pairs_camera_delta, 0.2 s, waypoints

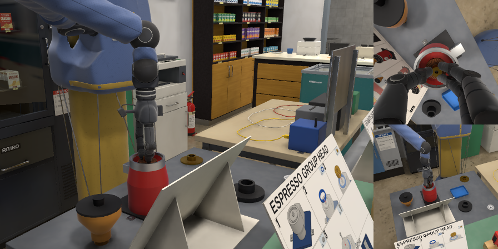R -123 92 1135, -1 96 28, -28 -27 92, 10, tips 0 -18 175, 15 14 178, -15 14 177. Base. Camera 588, 0 -96 -28

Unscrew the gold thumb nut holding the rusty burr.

position x=+2 y=-2 z=+1 rotation rx=-0.3 ry=-22.9 rz=-7.2 grip=-10 thumb thumb_x=+0 thumb_y=+39 thumb_z=-24 index index_x=+0 index_y=-33 index_z=-18 middle middle_x=+0 middle_y=-30 middle_z=-16 | base forward=+0 left=+1 turn_left=+0.0
